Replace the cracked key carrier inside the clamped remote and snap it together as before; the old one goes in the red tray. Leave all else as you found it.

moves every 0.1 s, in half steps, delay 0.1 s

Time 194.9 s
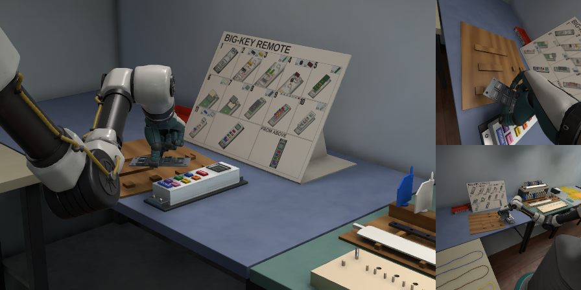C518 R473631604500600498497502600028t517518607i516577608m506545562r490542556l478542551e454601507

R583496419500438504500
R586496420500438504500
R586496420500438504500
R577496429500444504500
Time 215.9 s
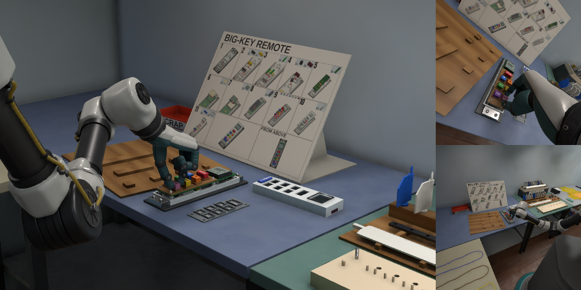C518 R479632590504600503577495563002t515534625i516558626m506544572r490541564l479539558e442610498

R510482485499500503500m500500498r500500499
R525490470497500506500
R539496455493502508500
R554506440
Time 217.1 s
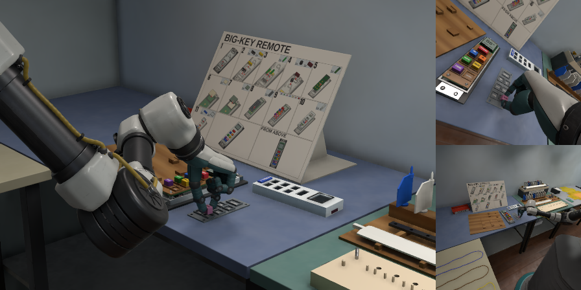C518 R496638571498600500578501563002t515534625i516558626m506544570r490540563l479539557e468599475

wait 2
R498498501498496501500
R499498503498492501500
R502498503498492501500
R501500502499494498500
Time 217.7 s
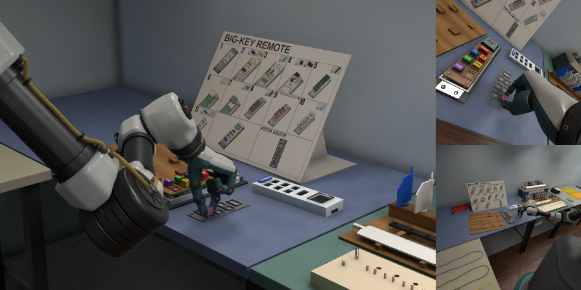C518 R496638571498600499576502565002t515534625i516558626m506544570r490540563l479539557e469599475

R500504500
R497506499
R497506499
hold
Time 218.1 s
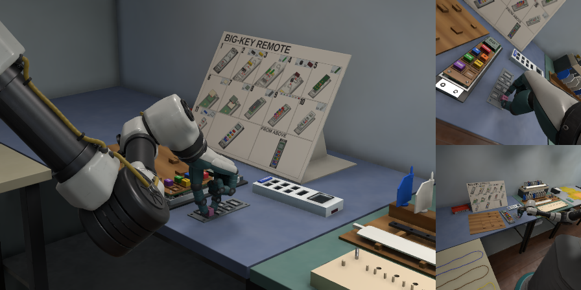C518 R496639571499600498575502566002t515534625i516558626m506544570r490540563l479539557e468599475

hold
hold
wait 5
Rt500502499i500499499
R498496501t500500499i500499500
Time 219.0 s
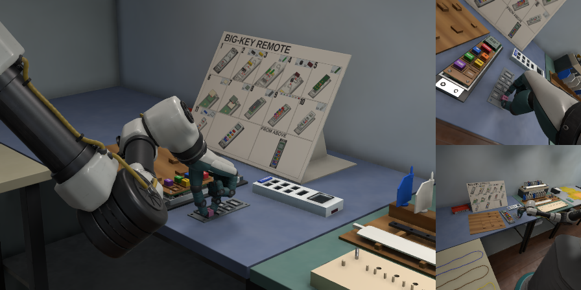C518 R496640571499600498575502566003t515533625i516558626m506544570r490540563l479539557e468599475

Rt500498500i500502500
Rt500496500i499504500
R497494499
R497492499m500500501r500500501
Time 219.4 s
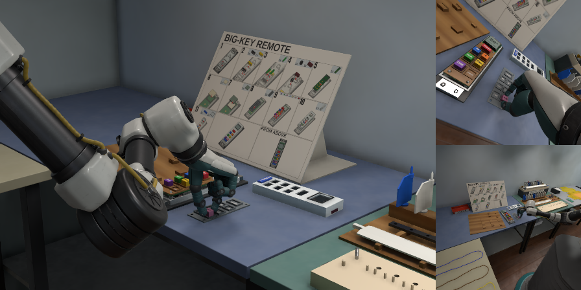C518 R496639571499600498575502566008t515530625i515562626m506544570r490540563l479539557e468599476

R497488499t501500500m500500502r500500502l500500501
R497484499t500501500m500500502l500500502
R495474503m500500502r500500502
R491464509t500502499i500498499m500500502
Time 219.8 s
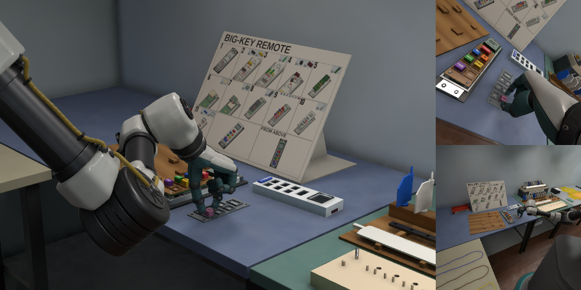C518 R496637571499600498575502566008t515530625i515563626m506544573r490540565l478539559e469598476

R475462525503502498500t500502500i500499500
R457468542504504495500
R435474564507504492500
R425474579507504492500
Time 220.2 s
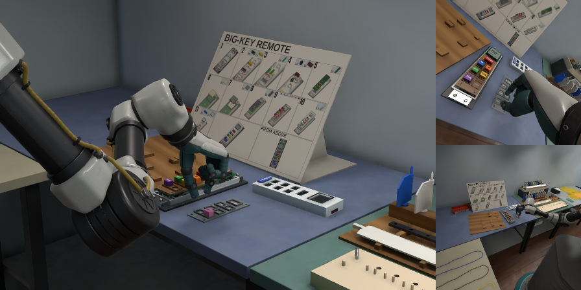C518 R489631579501600501576498565006t515532625i515562626m506544574r490540566l478539559e459605485

R425480579
R434488567503502496500
R451500548
R468506529
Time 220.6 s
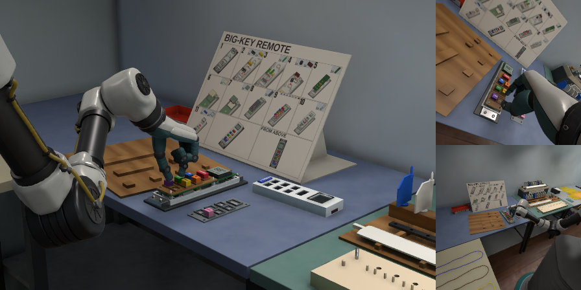C518 R477629593504600503577495564006t515532625i515562626m506544574r490540566l478539559e440610501

R484506513
hold
hold
hold
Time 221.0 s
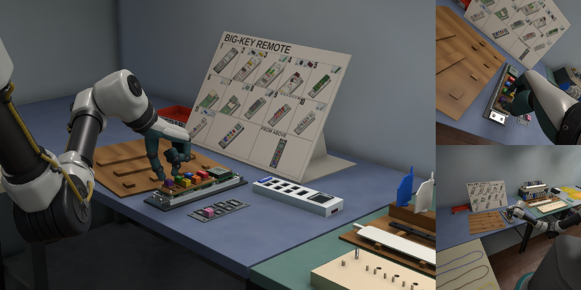C518 R475630595504600504577495564006t515532625i515562626m506544574r490540566l478539559e437610503

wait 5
R498502497
R498508497
R498512497500502500500
R499510498t500505500i501494500
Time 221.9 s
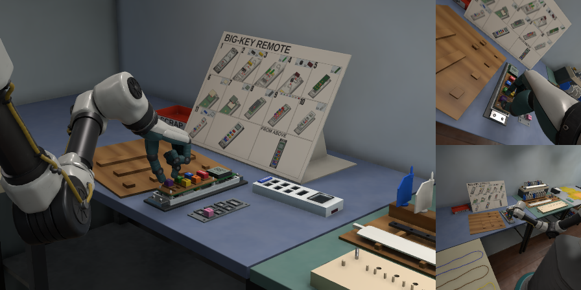C518 R475632594504600504577495564006t515532625i515562626m506544574r490540566l478539559e437611502

R499506498
R499504498t500506500i501493500
Rt500502499i500497499
Rm500500499r500500499
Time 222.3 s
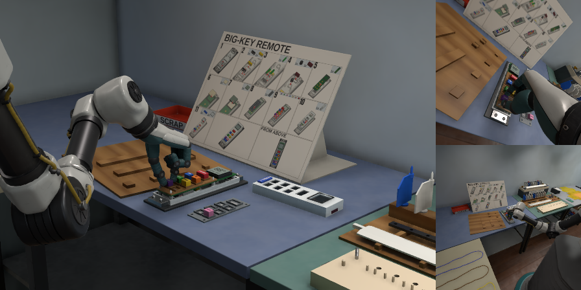C518 R475633594504600504577495563002t515534625i516559627m506544574r490540566l478539559e437611502

Rl501500499
hold
hold
hold
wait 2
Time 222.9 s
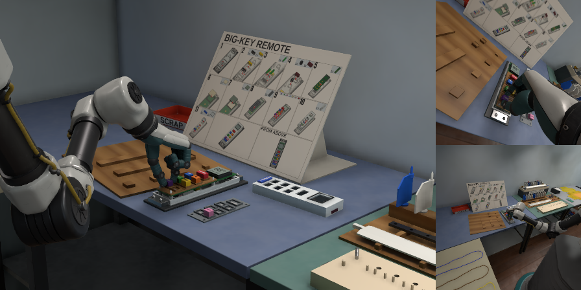C518 R475633594504600503577495563002t515534625i516559626m506544573r490540565l479539558e437611502

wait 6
R497492499
R499484498t501504499i501497499m500500499r500500499l500500499
R503480494498498501500m500500498
R510480485r500500498
R523486471497498504500i500496499m500500498l500500499
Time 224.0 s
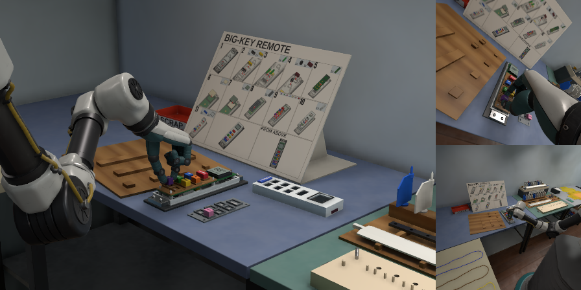C518 R476631593503600503577496564002t515534625i516559626m507544572r490540564l479539557e439610502

R537494456497498506500
R554502440495498507500
R562510431495500507500
R558516436497500504500
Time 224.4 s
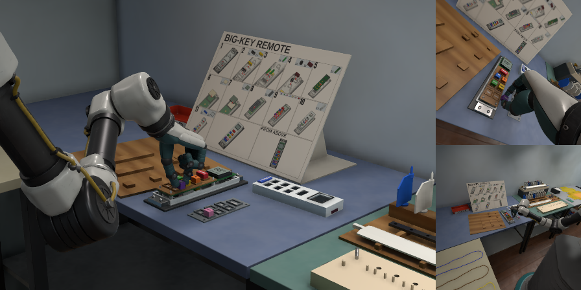C518 R485632583499600500576501564002t515534625i516559626m507544570r490540563l479539557e453607491

R546520447
R527524467
R514524483
R503518494
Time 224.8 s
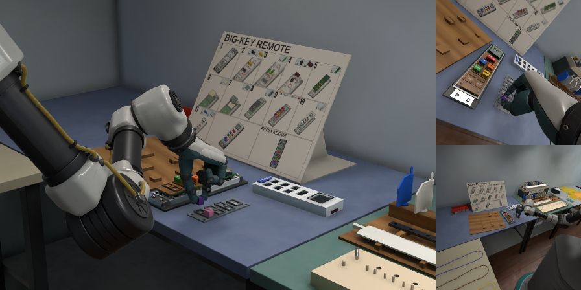C518 R492637576498600500576501565002t515534625i516559626m507544570r490540563l479539557e462603481

hold
hold
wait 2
R498500501500496500500
R498502501499494498500
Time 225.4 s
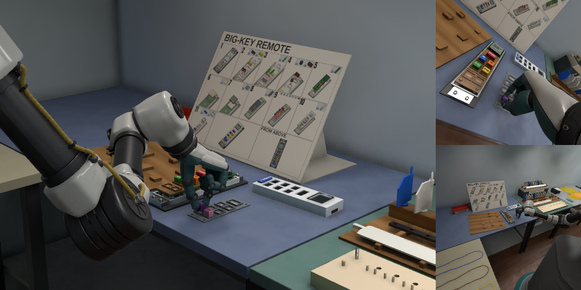C518 R492638575498600500576501565002t515534625i516559626m507544570r490540563l479539557e462603480

R498504501
R497506499
R497504499
R499502498
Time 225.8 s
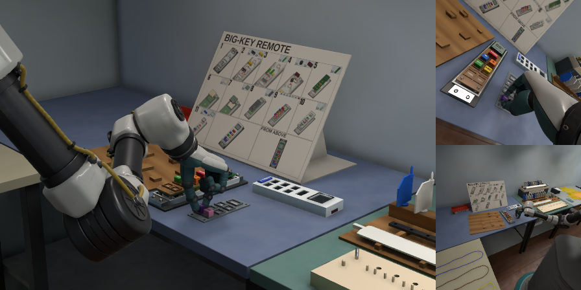C518 R492640576499600499575501566002t515534625i516559626m507544570r490540563l479539557e462604480

hold
hold
hold
hold
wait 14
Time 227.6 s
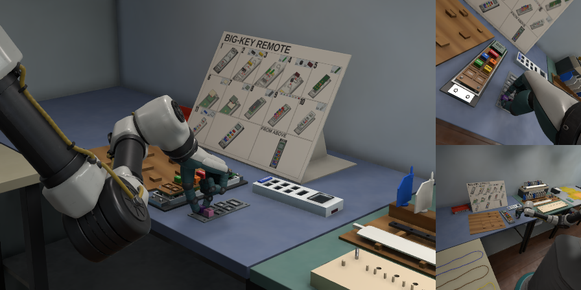C518 R492640575499600499575501566002t515534625i516559626m507544570r490540563l479539557e462604480

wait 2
R497496499t500502499i500498499
Rt501500500i500499500
Rt500498500i500502500
R497496499t500496500i500504500
R497494499
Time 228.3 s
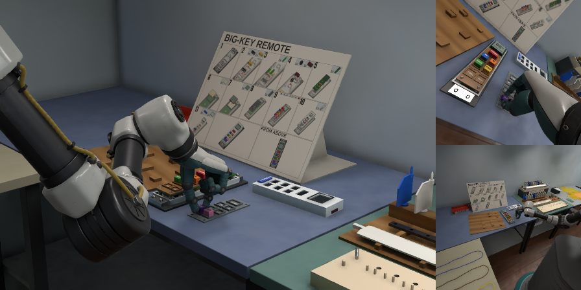C518 R492640575499600499575501566005t516532625i516560626m507544570r490540563l479539557e462604480

R497492499t500499500i499504500m500500501r500500501l500500501
R500488500i500501500m500500502r500500502l500500502
R498484501t500501500
R497470504502500499500m500500502r500500502
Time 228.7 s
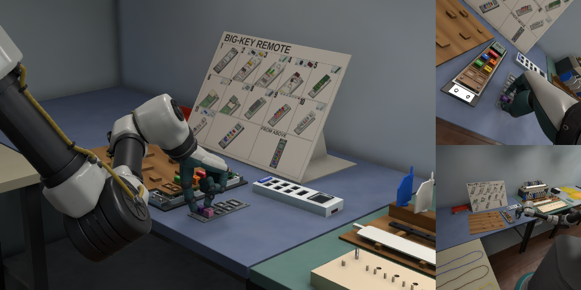C518 R492638575499600499575501566008t515530625i516563626m507544572r490540564l479539558e462603480

R492458511t500502500i500499500l500500501
R484452532504504495500m500500502
R471456555507506492500
R462470572507506492500
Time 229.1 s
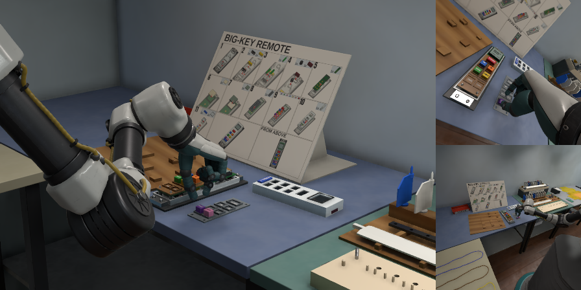C518 R491632579501600501576498565006t515532625i516562626m507544574r491540566l478539559e458605487

R462482576
R471496562
R480504541
R489506518
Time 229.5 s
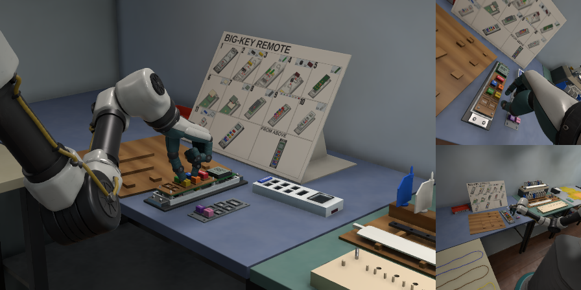C518 R485629593504600503577495564005t516532625i516562626m507544574r490540566l478539559e446608501

R494502506
hold
hold
hold
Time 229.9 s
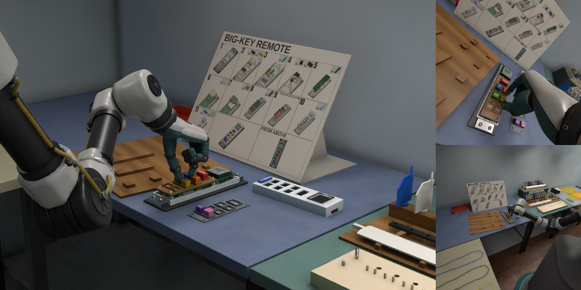C518 R484630594504600503577495564005t516532625i516562626m507544574r490540566l478539559e445608502

R497502499
R497506499
R499512498
R499512498t499505500i500494500
R499508498
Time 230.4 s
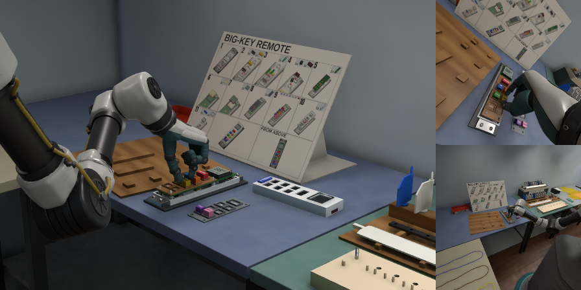C518 R484632595504600503577495564005t516533625i516562626m507544574r490540566l478539559e445608502

R497504499t500505500i501493500
Rt501501499i501497499m500500499
Rr500500499l501500499
Rm500499498
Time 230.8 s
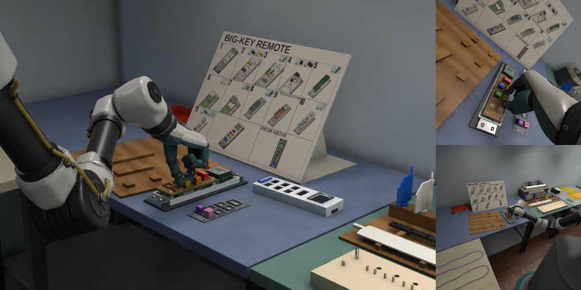C518 R484634595504600503577495564002t515534625i516559627m507544574r490540566l478539559e444608502

Ri500498499
hold
hold
hold
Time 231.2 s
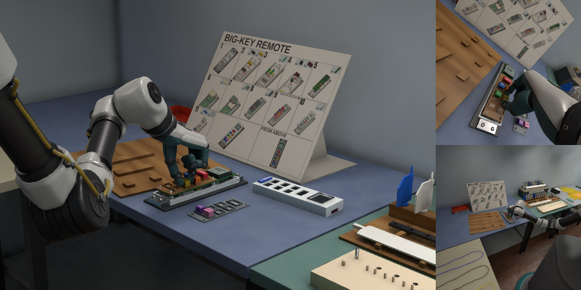C518 R484634595504600503577495564002t515534624i516559626m507543572r491540565l479539558e444608502

hold
hold
hold
R499490498t500504499i500497499r499500499l500500499
R499482498m500500499
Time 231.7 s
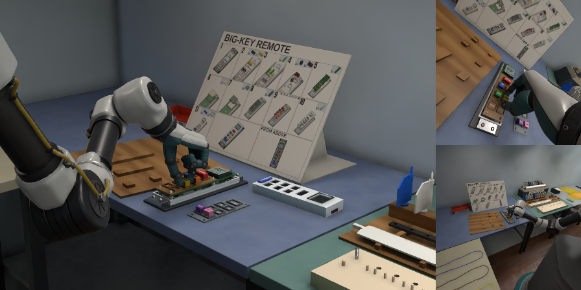C518 R484634595504600503577495564002t515534624i516559626m507543572r490540564l479539558e444608502

R503478494498500501500m500500498r500501498
R509482488496500505500l500500499
R525490475491498509500
R538496461488498516500
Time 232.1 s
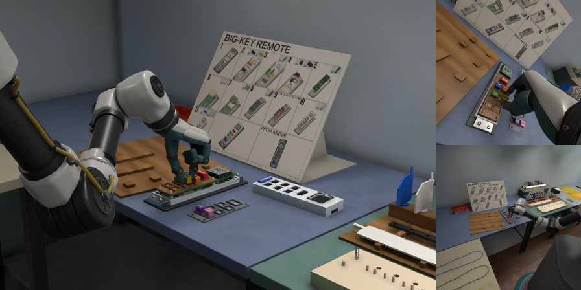C518 R486631593501600501577499564002t515534624i516559626m507543571r490541563l479539557e449607501

R553506443489498513500
R561512434493498508500
R558518436
R546516447
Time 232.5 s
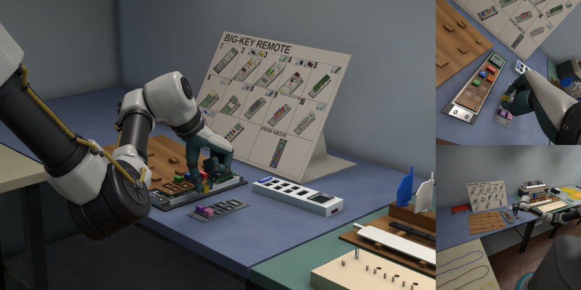C518 R497634581494600495576507565002t515534624i516559626m507543571r490541563l479539557e464601489

R528520464
R516522480
R505516493
hold
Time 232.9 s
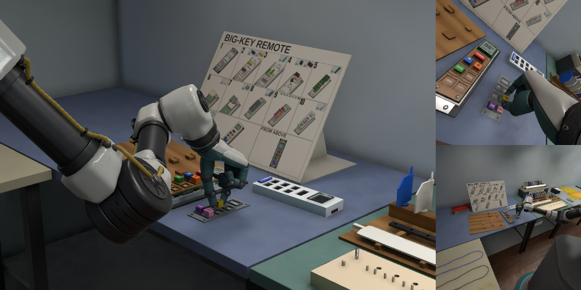C518 R501638576494600495576507565002t515534624i516559626m507543571r490541563l479539557e469598483

R497500499
hold
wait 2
R499500498498498501500
R499502498
